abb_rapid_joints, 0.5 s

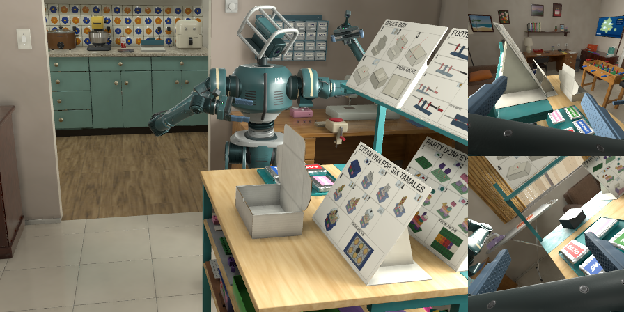R joints 28 55 -17 125 -59 48 -21, 394 -104 254, 18 98 -9, 91 -20 -36, 110. L joints 38 88 68 125 -69 100 25, 179 348 535, 98 -20 -7, -21 -95 -21, 110. Torso joints 362. Base. Camera 2475 -336 739, -95 8 -31, 8 100 2
T_ROB_R: MoveAbsJ [27.9,54.6,-17.1,125.2,-58.5,48.3,-21.4], vmax, fine, tool0;
T_ROB_R: g_MoveTo 110.0;
T_ROB_L: MoveAbsJ [38.5,88.1,67.7,125.0,-69.3,100.2,24.5], vmax, fine, tool0;
T_ROB_L: g_MoveTo 110.0;
Set_torso [362.4];
Set_base [0.0,0.0,0.0];

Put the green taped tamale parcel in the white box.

T_ROB_R: MoveAbsJ [27.8,54.7,-17.1,125.4,-58.6,48.2,-21.3], vmax, fine, tool0;
T_ROB_L: MoveAbsJ [38.6,88.1,67.8,125.0,-69.3,100.4,24.5], vmax, fine, tool0;
Set_base [30.4,-37.4,7.8];
